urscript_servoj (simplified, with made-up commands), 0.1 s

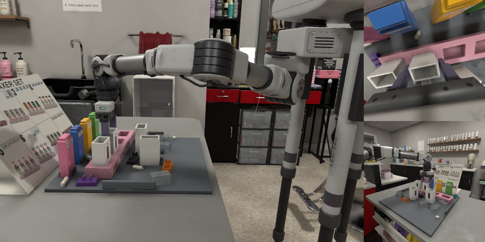R joints -47 104 96 91 75 84 -39, 790 17 92, -1 -1 -100, -5 -100 1, 70. Torso joints 580. Base. Camera 589 871 379, -3 -96 -26, -100 3 2
servoj([-0.8290, 1.8219, 1.6800, 1.5920, 1.3103, 1.4589, -0.6811])
rq_move(94)
set_torso([0.580])
set_base([0.000, 0.000, 0.0000])

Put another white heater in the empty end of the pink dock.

servoj([-0.8310, 1.8386, 1.6634, 1.5872, 1.2934, 1.4759, -0.6774])
